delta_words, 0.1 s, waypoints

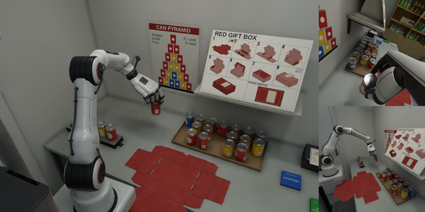R -74 783 1150, 14 97 20, 83 0 -56, 27, tips 21 34 176, 22 101 178, 9 63 89, -15 60 80, -31 59 72. Base. Camera 1011, -4 58 81, 100 6 0

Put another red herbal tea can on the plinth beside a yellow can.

R left 93 up 21 away 14 ccw 22 close 14t503531491i504469491m500500501r500499501l501500500 B500500500
